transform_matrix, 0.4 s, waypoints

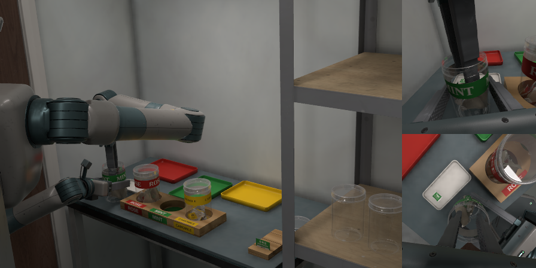R 552 -196 113, 0 0 -100, -100 -6 0, 34. L 562 -200 71, 90 -34 -27, -35 -94 0, 79. Base. Camera -1295 -773 871, 94 13 -32, 12 -99 -6
right matrix: 0.060 -0.998 -0.001 0.552 -0.998 -0.060 0.000 -0.196 0.000 0.001 -1.000 0.113; gripper: 0.034
left matrix: 0.254 -0.351 0.901 0.562 -0.100 -0.936 -0.337 -0.200 0.962 -0.004 -0.273 0.071; gripper: 0.079
base: 0.000 0.000 0.000

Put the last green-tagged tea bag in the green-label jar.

right matrix: 0.136 -0.991 -0.002 0.568 -0.991 -0.136 0.002 -0.198 -0.002 0.002 -1.000 0.164
left matrix: 0.254 -0.351 0.901 0.562 -0.100 -0.936 -0.337 -0.200 0.962 -0.005 -0.273 0.071; gripper: 0.065
